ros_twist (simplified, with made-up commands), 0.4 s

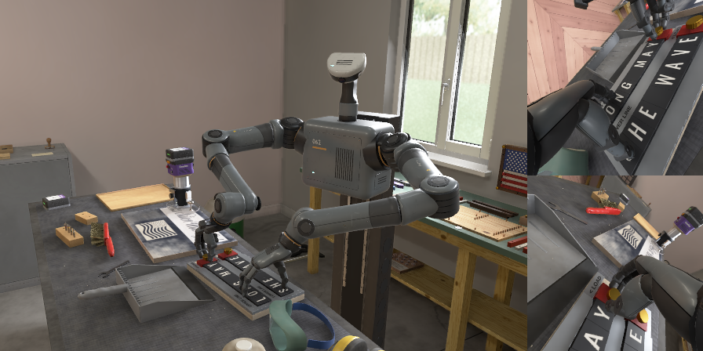R 539 -179 50, 0 0 -100, -15 -99 0, 22, tips 16 27 123, 25 66 124, 6 66 124, -14 43 56. L 544 79 44, 2 -1 -100, -79 61 -2, 96, tips 18 9 122, 29 -106 123, 6 -107 124, -18 -107 121. Base. Camera 1368 845 674, -70 -66 -27, -69 73 1

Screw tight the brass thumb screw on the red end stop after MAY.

right_twist: {linear: {x: 0.000, y: -0.001, z: 0.001}, angular: {x: 0.00, y: 0.00, z: 1.17}}
right_gripper: {position: 0.034}
right_thumb: {thumb_x: 0.002, thumb_y: -0.016, thumb_z: 0.000}
right_index: {index_x: 0.000, index_y: 0.012, index_z: 0.000}
right_middle: {middle_x: 0.000, middle_y: 0.012, middle_z: 0.000}
right_ring: {ring_x: 0.000, ring_y: -0.003, ring_z: 0.013}
left_twist: {linear: {x: 0.000, y: 0.000, z: 0.000}, angular: {x: 0.00, y: 0.00, z: 0.00}}
left_gripper: {position: 0.096}
left_thumb: {thumb_x: 0.000, thumb_y: 0.000, thumb_z: 0.000}
left_index: {index_x: 0.000, index_y: 0.000, index_z: 0.000}
left_middle: {middle_x: 0.000, middle_y: 0.000, middle_z: 0.000}
left_ring: {ring_x: 0.000, ring_y: 0.000, ring_z: 0.000}
cmd_vel: {linear: {x: 0.000, y: 0.000}, angular: {z: 0.000}}
